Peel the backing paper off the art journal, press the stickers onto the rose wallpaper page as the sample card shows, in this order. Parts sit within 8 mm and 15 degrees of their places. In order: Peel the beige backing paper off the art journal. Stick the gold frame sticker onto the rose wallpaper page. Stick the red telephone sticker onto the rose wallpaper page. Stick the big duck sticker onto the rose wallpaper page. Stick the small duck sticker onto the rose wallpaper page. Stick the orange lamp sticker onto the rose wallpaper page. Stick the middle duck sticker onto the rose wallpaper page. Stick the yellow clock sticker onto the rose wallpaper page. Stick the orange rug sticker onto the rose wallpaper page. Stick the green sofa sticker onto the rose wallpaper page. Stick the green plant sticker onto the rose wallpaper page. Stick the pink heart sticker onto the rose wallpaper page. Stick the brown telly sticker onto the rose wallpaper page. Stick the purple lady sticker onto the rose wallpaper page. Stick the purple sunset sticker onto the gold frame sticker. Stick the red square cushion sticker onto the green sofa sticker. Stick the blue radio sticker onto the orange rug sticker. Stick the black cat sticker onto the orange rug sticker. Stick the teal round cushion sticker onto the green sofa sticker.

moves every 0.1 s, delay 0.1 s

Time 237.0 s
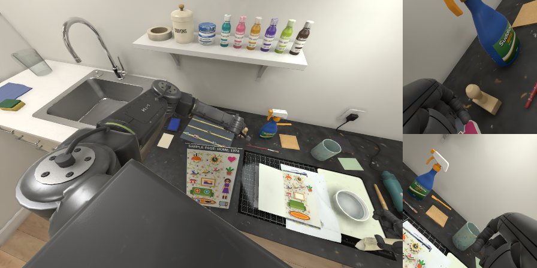C555 R623617251507595529524470592022t514515590i514563592m506537562r492534555l482533550e584583149 L550652356500600500438500421009t515476591i515447592m506463553r492465547l482465543e469572335 E531554

hold
L498500500
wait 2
B501497496
B502487485
L500499499 B504474469
B505462454
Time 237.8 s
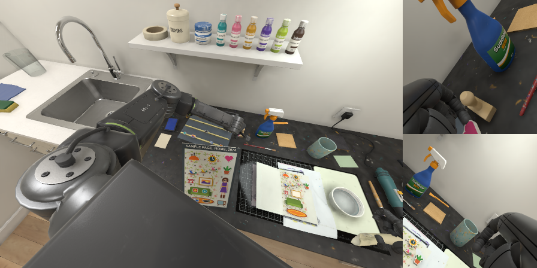C555 R624616250508596528524471592022t514515590i514563592m506537562r492534555l482533550e587582147 L551652355500600500438500421009t515476591i515447592m506463553r492465547l482465543e471572334 E532554

Lt499495497i501508496r499499499 B506453442
B506447435
B506444432
B506446435
